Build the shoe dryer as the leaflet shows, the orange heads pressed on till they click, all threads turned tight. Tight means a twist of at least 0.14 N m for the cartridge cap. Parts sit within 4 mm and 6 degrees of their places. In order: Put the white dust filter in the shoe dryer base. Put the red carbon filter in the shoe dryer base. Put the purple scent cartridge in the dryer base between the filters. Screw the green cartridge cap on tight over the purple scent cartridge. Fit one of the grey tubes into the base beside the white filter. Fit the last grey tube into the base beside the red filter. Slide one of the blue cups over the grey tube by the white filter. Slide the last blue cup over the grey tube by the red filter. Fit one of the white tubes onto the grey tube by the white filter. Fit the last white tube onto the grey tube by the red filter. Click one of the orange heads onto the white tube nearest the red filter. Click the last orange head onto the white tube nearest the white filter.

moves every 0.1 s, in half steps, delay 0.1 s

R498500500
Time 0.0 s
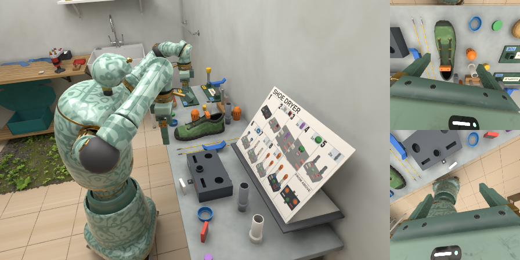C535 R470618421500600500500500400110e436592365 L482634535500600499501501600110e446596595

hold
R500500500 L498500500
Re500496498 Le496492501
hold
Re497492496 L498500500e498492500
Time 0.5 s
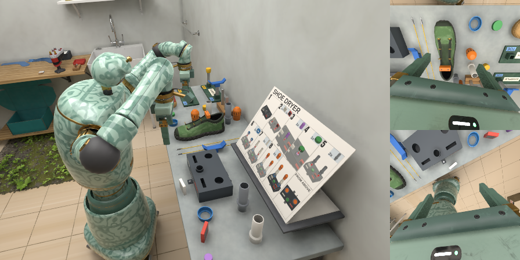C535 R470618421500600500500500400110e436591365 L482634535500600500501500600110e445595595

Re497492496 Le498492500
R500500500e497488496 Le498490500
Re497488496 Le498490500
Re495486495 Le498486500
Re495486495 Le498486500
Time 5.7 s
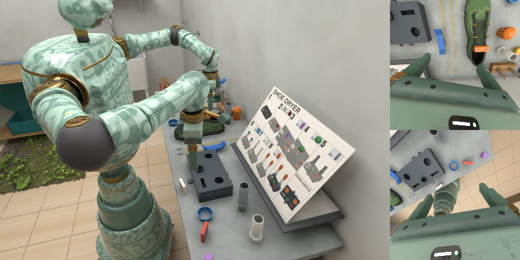C535 R496618388500600500493500400110e451560332 L514634501500600500507500600110e476569561

R498498500 B517486495
B513489496
B510492497
B506495499
hold
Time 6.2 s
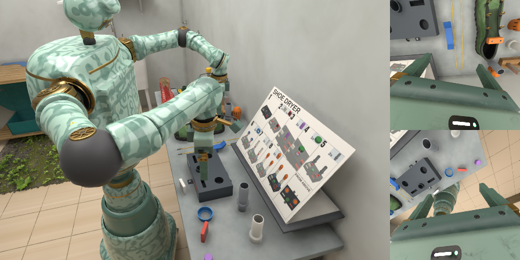C535 R501618380500600500492500400110e455560326 L521634493500600500508500600110e483569555

hold
R496522499500502500497
R496548493500506500492
R497574484500510500500
R496588482500512500494
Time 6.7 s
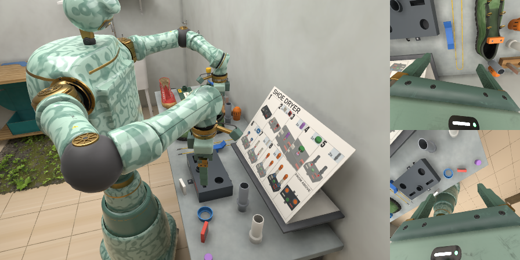C535 R500627379500600500488500401102e455565324 L521634493500600499508501600110e483569554

R494594483500512500500
R495594485500512498495
R495594485500512498500
R494594483500512500494
R494594483500512500500
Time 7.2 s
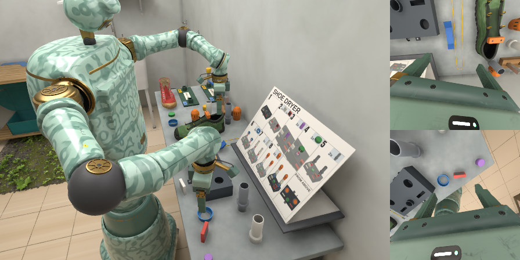C535 R499651374500600500477500403085e454575323 L521634493500600499508501600110e483569554

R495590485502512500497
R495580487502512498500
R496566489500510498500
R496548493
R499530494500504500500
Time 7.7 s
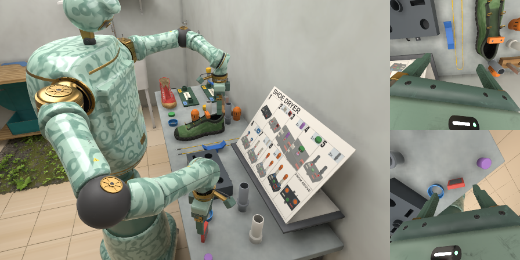C535 R498673371500600500468500405082e453586325 L521634493500600499508501600110e483569554

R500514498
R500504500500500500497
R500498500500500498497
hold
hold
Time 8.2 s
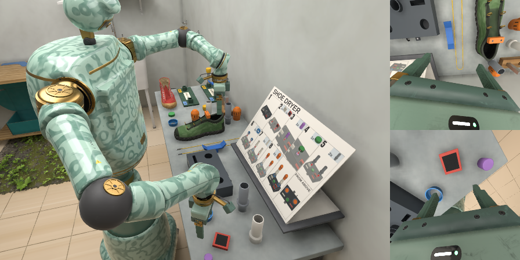C535 R498676370500600500466500406082e453588325 L521634493500600499508501600110e483569554

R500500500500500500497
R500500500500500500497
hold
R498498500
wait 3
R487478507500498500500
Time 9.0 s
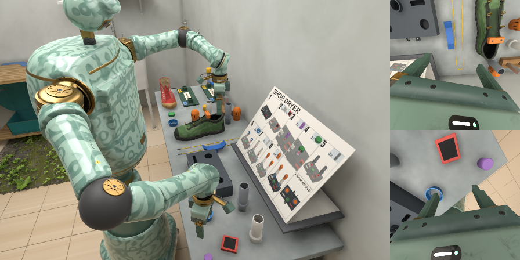C535 R498676370500600500466500406079e453588325 L521634493500600499508501600110e483569554

R470458514500496500487
R455464521500484500500
R446482527500472502487
R437496531500464502500
R432502535500464502489
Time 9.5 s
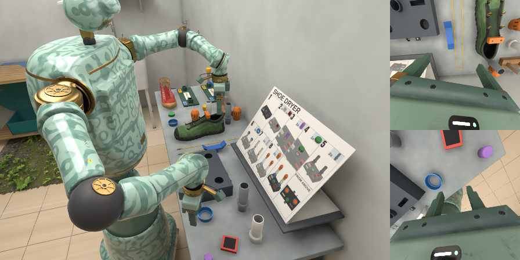C535 R490669375500600500478500403053e451585323 L521634493500600499508501600110e483569554

R437506531500466502500
R448510527500472500500
R459518521500482500500
R469524517
R484524510
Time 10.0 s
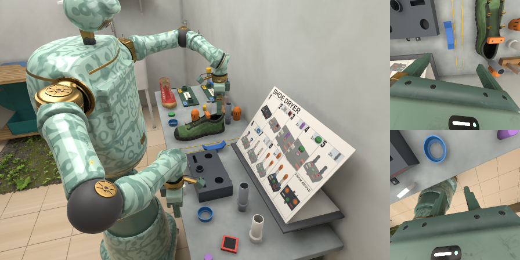C535 R475672383500600500505500400042e450586323 L521634493500600499508501600110e483569554

R495520503
R500510500
hold
hold
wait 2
R486478501
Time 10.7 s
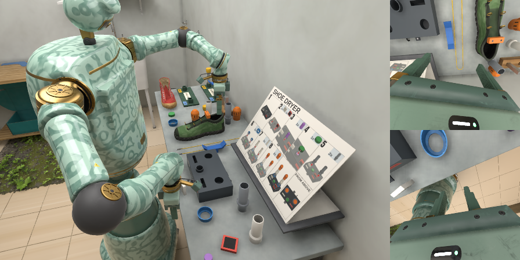C535 R473676384500600500506500400042e451589324 L521634493500600499508501600110e483569554

R468460504501498504500
R445466509499488513500
R423482514496480521500
R421498514497480525500
R431510512497482523500
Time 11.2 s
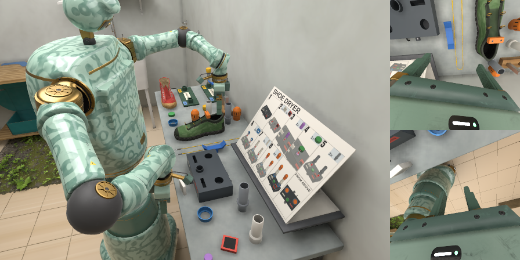C535 R462670386492600499513500401042e450586323 L521634493500600499508501600110e483569554

R449520509497488515500
R465524507
R482524504
R494520501
R500510500
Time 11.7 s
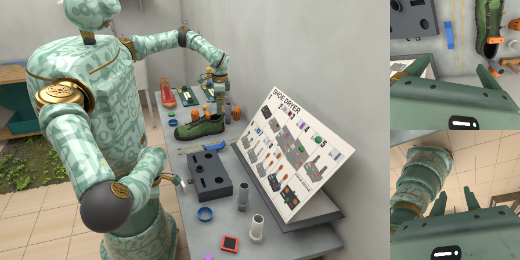C535 R449675388480598496522500402042e453592326 L521634493500600499508501600110e483569554

hold
R500500500
hold
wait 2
R493498507499500506500
R487498515498498511500
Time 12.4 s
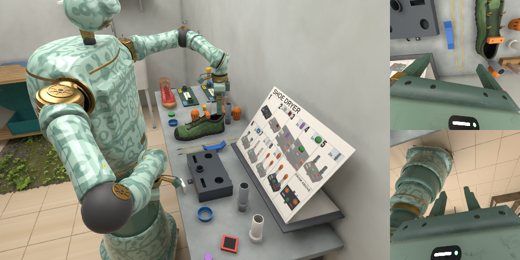C535 R449676389479598496522500402042e453592327 L521634493500600499508501600110e483569554

R485498517497498515500
R485498517495500515500
R487498515497500513500
R490496510498500509500
hold
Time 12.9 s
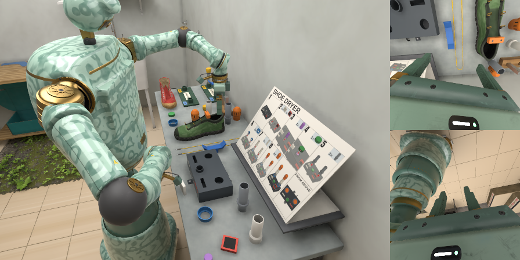C535 R446676392468594493523500403042e458594331 L521634493500600499508501600110e483569554

hold
R500500500
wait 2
R491520506
R486538511500500502500
R489540508
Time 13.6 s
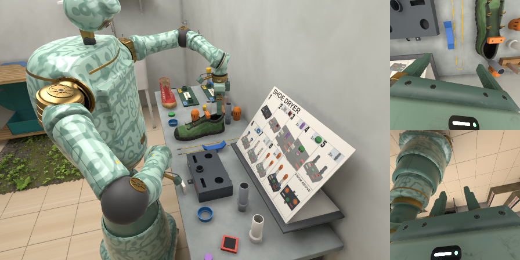C535 R444679394467594492523500403042e459597334 L521634493500600499508501600110e483569554

R496532503500500500482
R498522500
R500512500
hold
R498500500
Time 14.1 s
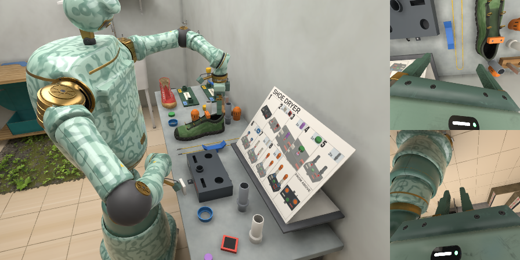C535 R444685394466594492523500403024e459600335 L521634493500600499508501600110e483569554

R498500500500500500483
hold
hold
hold
R500498500500500500538
hold
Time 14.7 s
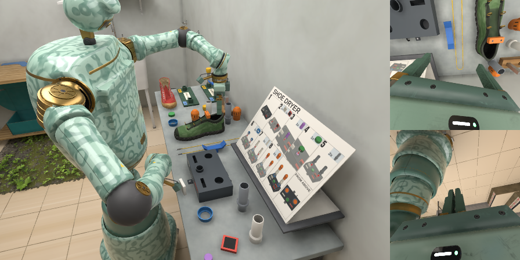C535 R444685394466594492523500403004e459601335 L521634493500600499508501600110e483569554

hold
hold
R500488498
R500468498500500498500
R500458498
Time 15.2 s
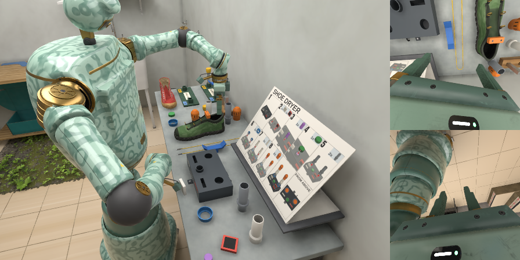C535 R444683394466594492523500403042e459599334 L521634493500600499508501600110e483569554

R500462500
R498474500
R498488500
hold
hold
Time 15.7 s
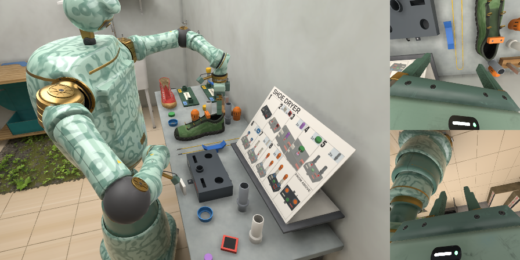C535 R444676394467594492523500403042e460595333 L521634493500600499508501600110e483569554

hold
hold
R503486495500510498508 L488508480500496502500
R508470488497522496521 L473520459499492504494
R513460483497530495500 L460530435499488504500
R518458480494534493511 L451538422499484504496
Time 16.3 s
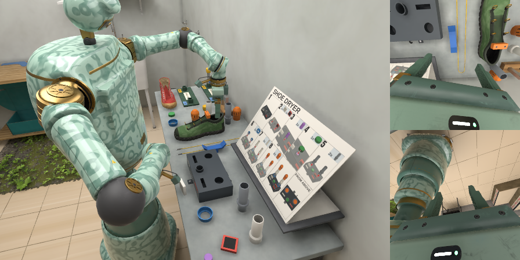C535 R445671392468595495509498400063e456592329 L516638485497600499503501600104e486570549

R528460478494536493500 L446540415499484506500
R534464477494536493500 L446540415499484506496
R534470479494536493500 L445540413497484507500
R533478481494536493500 L446540415497484507496
R533482481496536493500 L448540415497484507500
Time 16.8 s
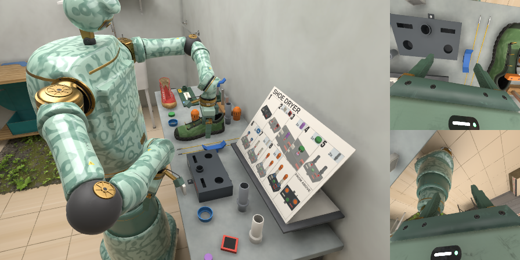C535 R454662386474597500475494403074e448585321 L502650462492600498487501599092e494576532

R537484480496536493500 L448540415497484507496
R541484479494536493500 L446540415497484507500
R543486479494536493500 L448540415497482507496
R545488479494536493500 L448540415497482507500
R547488478494536493500 L448540417497484507496
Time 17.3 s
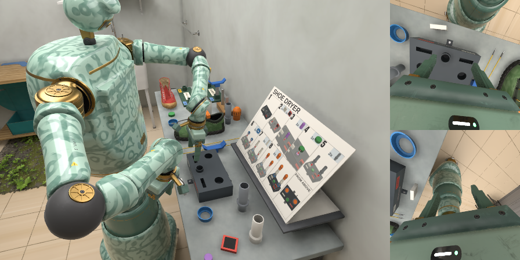C535 R465658380482598504443492418074e443583318 L487661439485599495471501596084e497584510

R550488477494536493500 L449542421497484507500
R552490477496536493500 L454544428499484506500
R552490477496536493500 L469542447498488502500
R552490475494536493500 L481538467498496500500
R552490477494536493500 L491530486
